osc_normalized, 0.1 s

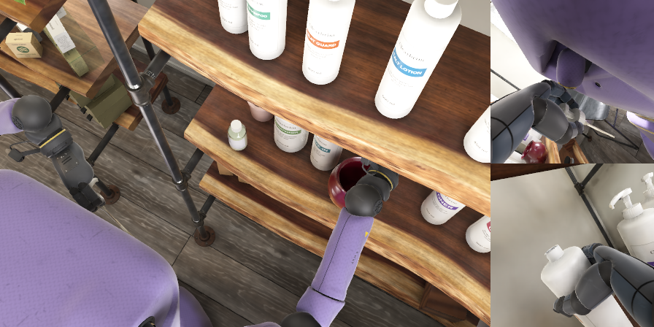R 775 -417 855, 86 45 -24, 48 -88 6, 58, tips 18 5 106, 26 79 106, 7 79 106. L 317 70 872, -8 -37 -93, 39 84 -37, 21, tips 17 -25 105, 26 -62 106, 7 -62 106. Camera 215 -397 1879, 29 21 -93, 50 -87 -4

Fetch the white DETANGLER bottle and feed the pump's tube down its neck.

[-0.070, -0.040, 0.065, -0.029, -0.014, 0.011, -0.06, 0.000, 0.000, 0.000, 0.000, 0.000, 0.000, 0.000, 0.000, 0.000, 0.000, 0.000, 0.000, 0.000, 0.000, 0.000, 0.86, 0.000, 0.000, 0.000, 0.000, 0.000, 0.000, 0.000, 0.000, 0.000]
